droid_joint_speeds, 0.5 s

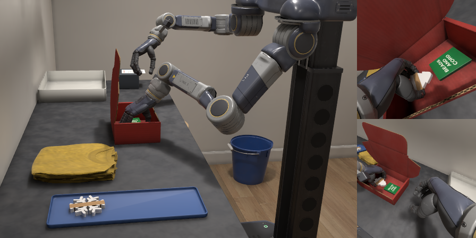R joints 87 81 -88 103 100 -54 11, 463 -294 953, -6 42 -91, 99 13 0, 28, tips 15 25 124, 21 69 126, 4 68 125, -12 69 122, -27 71 109. L joints 6 46 -69 81 10 -82 64, 525 -36 799, 0 0 -100, -100 -1 0, 51, tips 16 -13 124, 21 -78 125, 4 -79 125, -12 -77 121, -28 -90 109. Torso joints 539. Base. Camera 669 1400 1355, -19 -92 -33, -98 19 3

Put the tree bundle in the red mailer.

[0.00, 0.00, 0.00, 0.00, 0.00, 0.00, 0.00, 0.70, 0.000, 0.000, 0.000, 0.000, 0.000, 0.000, 0.000, 0.000, 0.000, 0.000, 0.000, 0.000, 0.000, 0.000, 0.000, 0.01, 0.00, 0.00, 0.01, 0.00, 0.00, 0.00, 0.43, 0.000, 0.032, 0.004, 0.000, -0.019, 0.002, 0.000, -0.014, 0.001, -0.001, -0.007, 0.000, 0.000, -0.004, -0.002, 0.000, 0.000, 0.000, 0.000]
